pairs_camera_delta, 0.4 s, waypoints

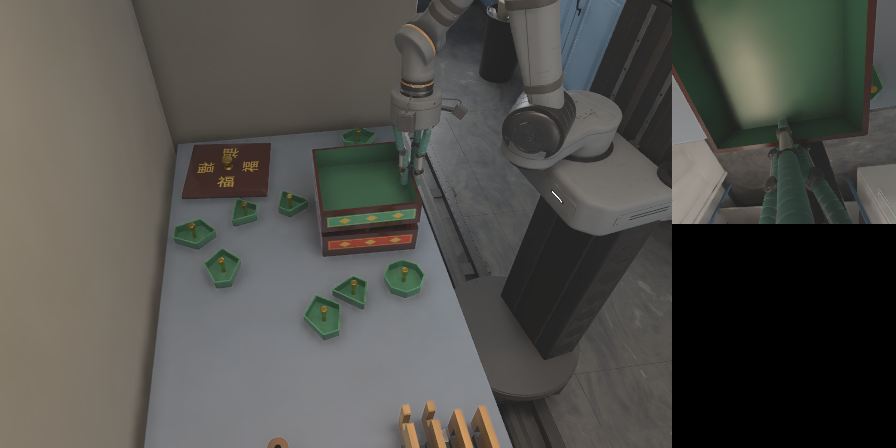R 164 -100 1108, 3 80 60, -59 -47 66, 13. Base. Camera 856, 0 -69 -73

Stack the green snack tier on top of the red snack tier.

position x=+0 y=+2 z=+4 rotation rx=-0.4 ry=-1.5 rz=+1.4 grip=-13 | base forward=+0 left=+0 turn_left=+0.0
